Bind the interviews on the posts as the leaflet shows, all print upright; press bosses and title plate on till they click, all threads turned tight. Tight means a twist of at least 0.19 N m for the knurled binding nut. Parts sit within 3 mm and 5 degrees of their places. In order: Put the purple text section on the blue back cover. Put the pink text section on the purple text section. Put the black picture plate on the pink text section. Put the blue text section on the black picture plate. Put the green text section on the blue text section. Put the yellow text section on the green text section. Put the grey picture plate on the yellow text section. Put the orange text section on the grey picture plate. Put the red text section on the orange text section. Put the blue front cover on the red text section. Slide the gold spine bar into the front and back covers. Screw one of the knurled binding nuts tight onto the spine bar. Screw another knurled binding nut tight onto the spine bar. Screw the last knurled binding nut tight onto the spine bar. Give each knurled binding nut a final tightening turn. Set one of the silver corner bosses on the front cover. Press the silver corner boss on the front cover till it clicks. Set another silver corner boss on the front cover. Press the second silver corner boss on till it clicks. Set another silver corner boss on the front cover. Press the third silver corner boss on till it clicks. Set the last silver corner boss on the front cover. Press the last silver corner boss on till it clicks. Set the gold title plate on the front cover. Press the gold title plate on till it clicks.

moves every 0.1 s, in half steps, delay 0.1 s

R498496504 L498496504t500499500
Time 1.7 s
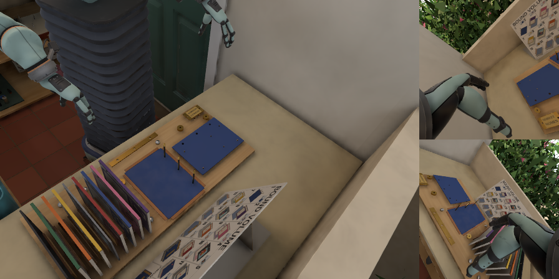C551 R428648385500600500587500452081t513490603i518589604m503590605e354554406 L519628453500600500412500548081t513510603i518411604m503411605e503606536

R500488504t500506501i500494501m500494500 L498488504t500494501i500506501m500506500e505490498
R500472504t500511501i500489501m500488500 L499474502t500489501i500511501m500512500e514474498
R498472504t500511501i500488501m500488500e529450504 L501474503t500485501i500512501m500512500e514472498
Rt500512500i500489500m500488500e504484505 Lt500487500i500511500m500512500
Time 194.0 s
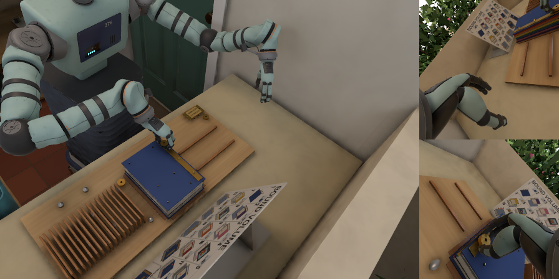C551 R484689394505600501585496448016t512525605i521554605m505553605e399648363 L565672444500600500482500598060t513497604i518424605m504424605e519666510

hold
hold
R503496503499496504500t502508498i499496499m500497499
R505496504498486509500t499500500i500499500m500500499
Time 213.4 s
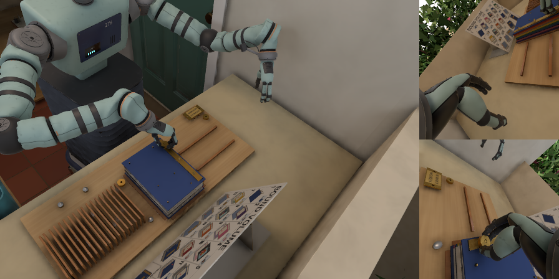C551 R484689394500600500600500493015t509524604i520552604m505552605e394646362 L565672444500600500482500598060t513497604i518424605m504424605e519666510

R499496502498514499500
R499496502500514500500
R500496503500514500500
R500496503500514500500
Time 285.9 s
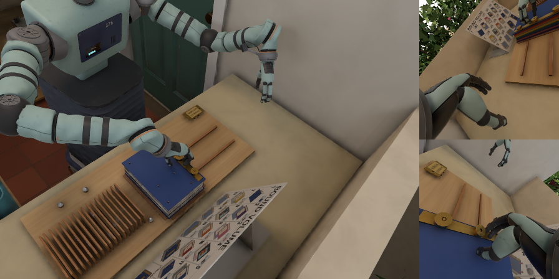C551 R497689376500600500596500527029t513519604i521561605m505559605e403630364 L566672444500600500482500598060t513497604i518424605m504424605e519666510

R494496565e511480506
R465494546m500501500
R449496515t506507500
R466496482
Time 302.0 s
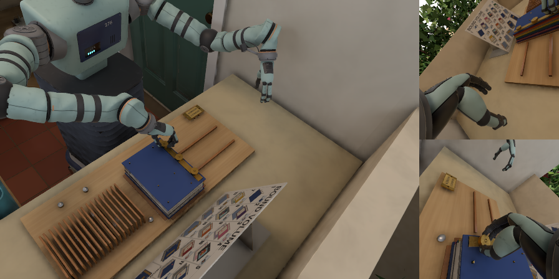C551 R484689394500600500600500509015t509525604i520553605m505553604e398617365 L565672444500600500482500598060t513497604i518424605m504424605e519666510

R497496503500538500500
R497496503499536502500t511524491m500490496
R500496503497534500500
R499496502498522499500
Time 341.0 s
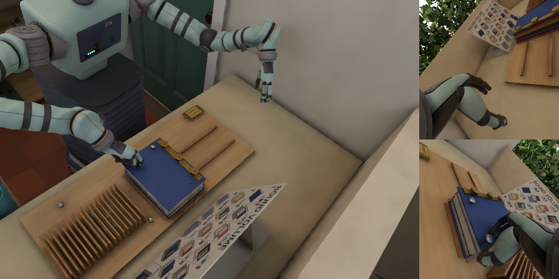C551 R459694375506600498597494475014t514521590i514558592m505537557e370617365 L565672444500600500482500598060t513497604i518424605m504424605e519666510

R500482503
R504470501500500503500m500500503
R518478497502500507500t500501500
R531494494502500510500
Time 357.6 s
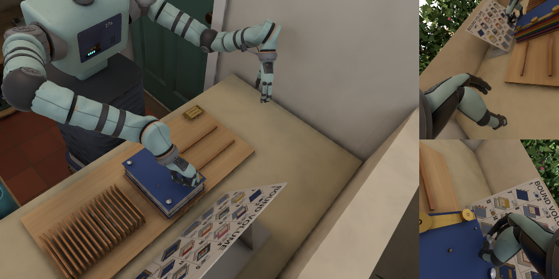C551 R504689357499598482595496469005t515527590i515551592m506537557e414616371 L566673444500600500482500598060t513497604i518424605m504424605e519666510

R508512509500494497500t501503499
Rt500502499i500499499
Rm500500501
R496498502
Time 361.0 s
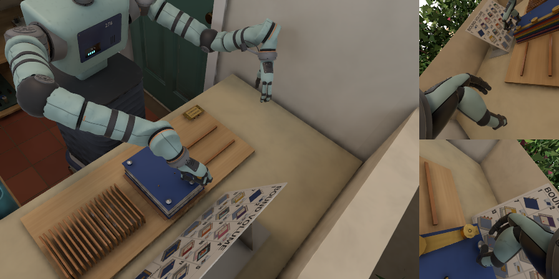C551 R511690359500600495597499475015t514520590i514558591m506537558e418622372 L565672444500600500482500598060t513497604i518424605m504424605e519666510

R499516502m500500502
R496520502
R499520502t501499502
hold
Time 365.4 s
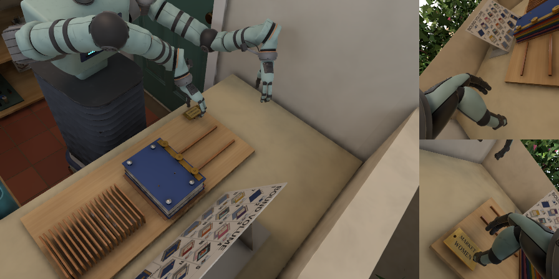C551 R508697444500600500573500432050t512508605i520570605m505571605e449606419 L566672444500600500482500598060t513497604i518424605m504424605e519666510

hold
R497498500
hold
hold
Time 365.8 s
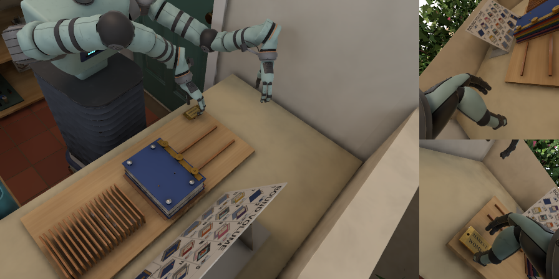C551 R508700448500600500571501430050t513508605i520570605m505571605e451608423 L566672444500600500482500598060t513497604i518424605m504424605e519666510

hold
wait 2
R498496496
hold
hold
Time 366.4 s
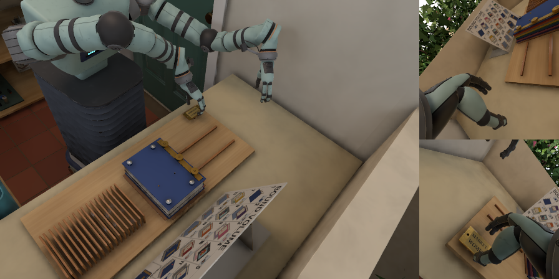C551 R508700447500600501571501430050t513508605i520570605m505571605e451608422 L566672444500600500482500598060t513497604i518424605m504424605e519666510

R496500499
R496510499498500499500
R496520499e508526496
R496524499e509534486
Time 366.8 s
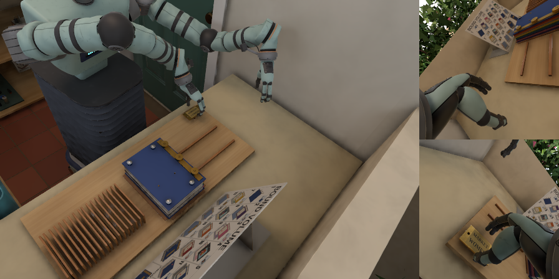C551 R508702447500600500571500430050t513508605i520570605m505571605e451609422 L566672444500600500482500598060t513497604i518424605m504424605e519666510

R497522500e509536486
R497512500
hold
hold
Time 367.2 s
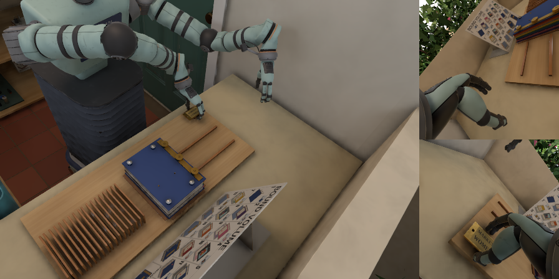C551 R508706447500600500571500430050t513508605i520570605m505571605e452614420 L566672444500600500482500598060t513497604i518424605m504424605e519666510

hold
Rt500502500i500497500m500497500
Rt500505500i500495500m500495500
Ri500495500m500495500
Rt500505500i500495500m500495500
Rt500504500i500495500m500495500
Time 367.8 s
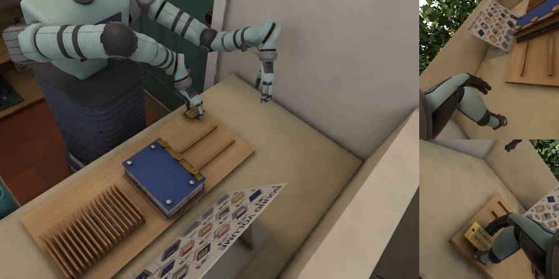C551 R508706447500600500571500430042t513512605i520566605m505567605e452614420 L566672444500600500482500598060t513497604i518424605m504424605e519666510

Rt500504500i500495500m500495500
Rt500502500i500499500m500499500
Rt501508499i500497499m500497499
Rt501514497i499494499m500494498
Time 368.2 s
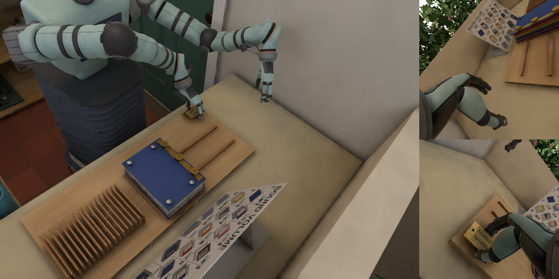C551 R508706447500600500571500430037t513514605i520564605m505564605e452614420 L566672444500600500482500598060t513497604i518424605m504424605e519666510

Rt501516497i499492499m500492498
Rt501516497i499490499m500491498
hold
R497496500i499490498
R496482499
R493468489
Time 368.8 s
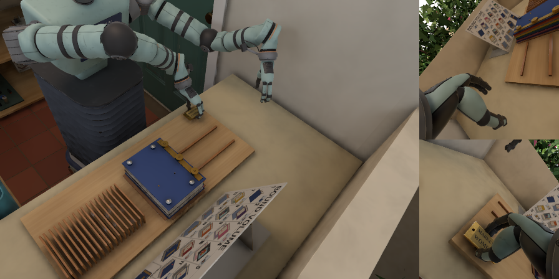C551 R508705447500600500571500430035t513515604i520563606m506563605e452614420 L566672444500600500482500598060t513497604i518424605m504424605e519666510

R487462456
R480458424
R474458406
R474458399
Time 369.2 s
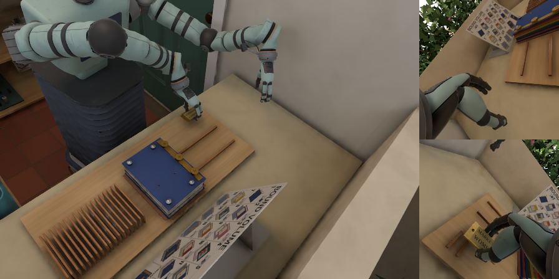C551 R505697435501600500571500430035t513515605i520562605m506563605e448608412 L566672444500600500482500598060t513497604i518424605m504424605e519666510

R474458399
R473458398498500499500
R473462398
R473466398
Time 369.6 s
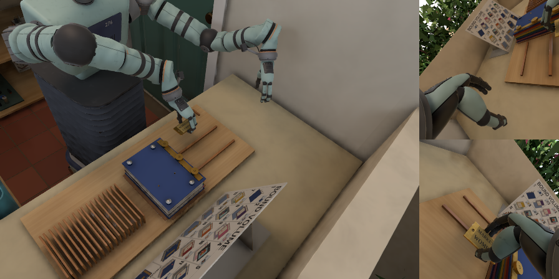C551 R500689412501600500571499430035t513515605i520562605m506563605e435602395 L566672444500600500482500598060t513497604i518424605m504424605e519666510

R473474395
R472482392e438506449
R472488392e442512455
R473490395e442516457
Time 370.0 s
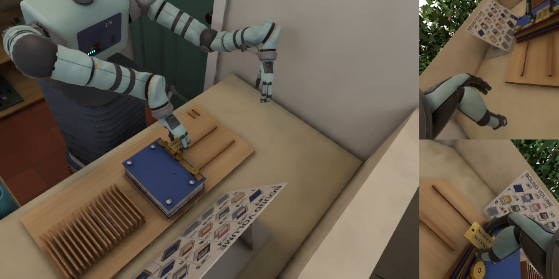C551 R494685389501600500571499430035t513515605i520562605m506563605e419601381 L565673444500600500482500598060t513497604i518424605m504424605e519666510

R474496396e450520464
R475506402e460524470
R480518429e478524479
R487524459
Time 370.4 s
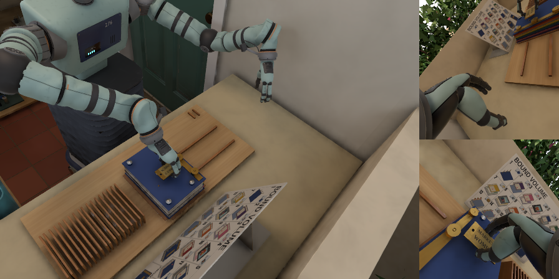C551 R489685366501600500571499430035t513515605i520562605m506563605e407605373 L565672444500600500482500598060t513497604i518424605m504424605e519666510

R494516485
hold
R497496503
hold
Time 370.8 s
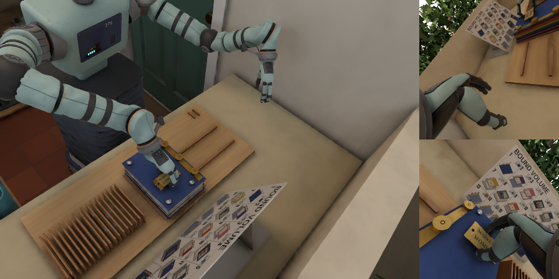C551 R488689363501600500571499430035t513515605i520562605m506563605e406607371 L566672444500600500482500598060t513497604i518424605m504424605e519666510

hold
hold
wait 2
R499496504
hold
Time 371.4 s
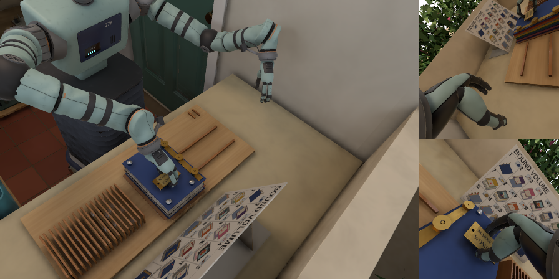C551 R488689363501600500571499430035t513515605i520562605m506563605e406607371 L566672444500600500482500598060t513497604i518424605m504424605e519666510

hold
hold
R499502502
R500506503
R500506503
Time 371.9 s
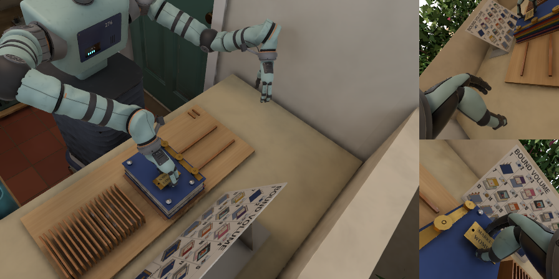C551 R488690363501600500571499430035t513515605i520562605m506563605e406608371 L565672444500600500482500598060t513497604i518424605m504424605e519666510

R499504502
hold
hold
hold
Rt501509499i500496499m499496499
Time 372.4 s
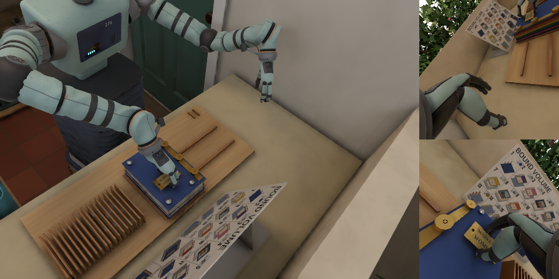C551 R489691363501600500571499430035t513515605i520562605m506563605e407608371 L565672444500600500482500598060t513497604i518424605m504424605e519666510

R499496502t500501500i500500501m500499500
Rt500499500i500501500m500501500
R497494503t500498500i500501500m500502500
R497484503t500498500i500502500m500502500
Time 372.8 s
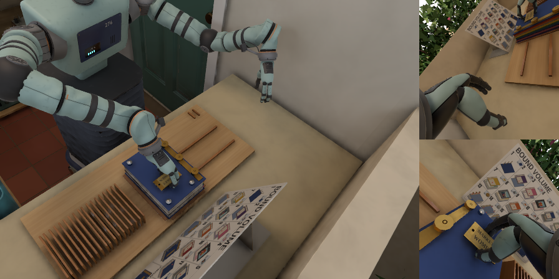C551 R489690363501600500571499430038t513513605i520564606m506564606e407608371 L566672444500600500482500598060t513497604i518424605m504424605e519666510

R499476502t500497500i500503500m500503500
R497482503t500496500i500504500m500504500
Rt500497500
Rt500499500
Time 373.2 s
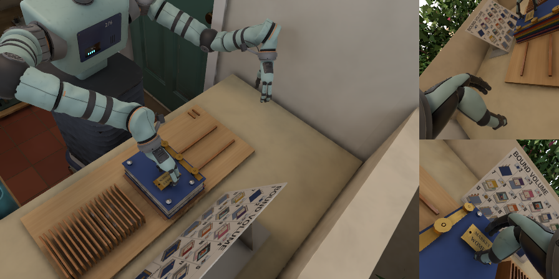C551 R489687363501600500571499430045t512510605i520567606m506568606e406607371 L565672444500600500482500598060t513497604i518424605m504424605e519666510

hold
hold
R508496491
R519496480
R523498478
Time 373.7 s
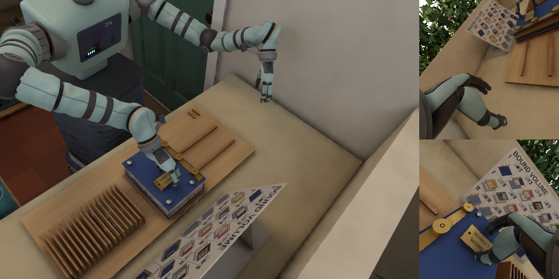C551 R490687362501600500571499430046t512510605i520568606m506569606e407607371 L565672444500600500482500598060t513497604i518424605m504424605e519666510

R519502480500500500500
R510504488
R503504497500500500500
R497502500
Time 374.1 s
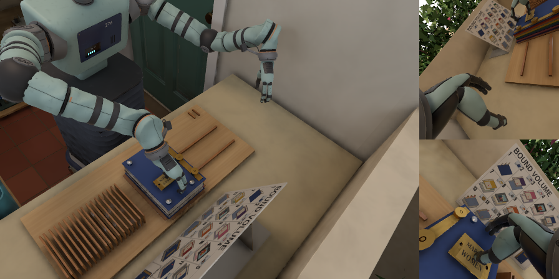C551 R494688358501600500571500430046t512510605i520568606m506569606e410610372 L566672444500600500482500598060t513497604i518424605m504424605e519666510

R497502500
R496502499
R496504499
hold
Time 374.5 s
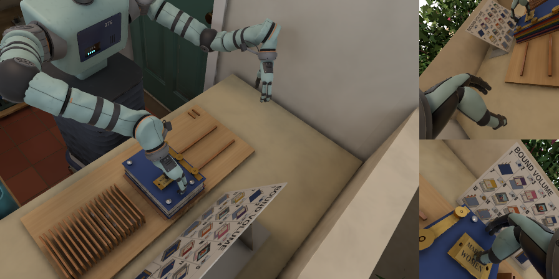C551 R494689358501600500571500430046t513510605i520568606m506569606e410610372 L565672444500600500482500598060t513497604i518424605m504424605e519666510

R497506500
hold
Rt499501500
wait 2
R497504500
R497502500
R496502499
R496500499
